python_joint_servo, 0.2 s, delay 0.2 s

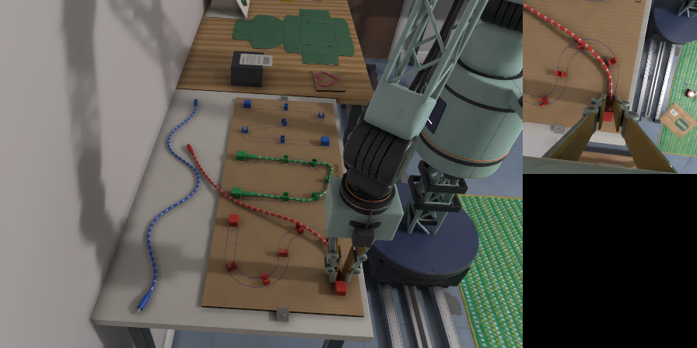R joints -53 50 102 0 27 143, 499 628 27, 0 0 -100, -100 0 0, 18. Torso joints 162. Camera 678 1101 757, 0 -72 -70, -100 -4 4
arm.servo_j([-0.930, 0.879, 1.787, -0.001, 0.478, 2.501])
arm.gripper.move(0.018)
torso.move(0.162)

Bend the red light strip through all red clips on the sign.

arm.servo_j([-0.930, 0.872, 1.788, 0.001, 0.483, 2.499])
arm.gripper.move(0.023)
